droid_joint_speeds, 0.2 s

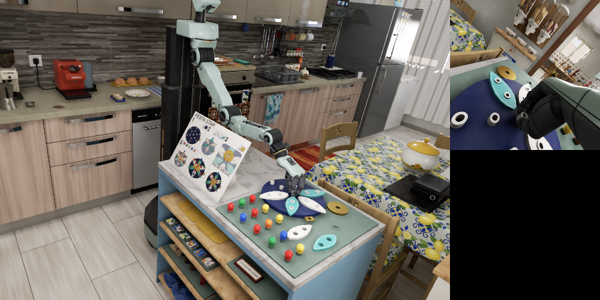R joints 5 48 51 6 -54 -9, 906 -36 52, 16 -1 -99, 99 4 16, 6, tips 20 42 148, 31 68 151, 8 67 150, -13 51 67. Torso joints 629. Base. Camera 1629 -1123 812, -68 60 -43, 62 78 11

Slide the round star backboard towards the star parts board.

[0.00, 0.01, 0.04, 0.00, -0.05, 0.00, 0.93, -0.003, -0.046, 0.015, 0.004, 0.036, 0.011, 0.000, 0.025, 0.010, 0.000, 0.000, 0.000, -0.001, 0.000, 0.000, 0.00]
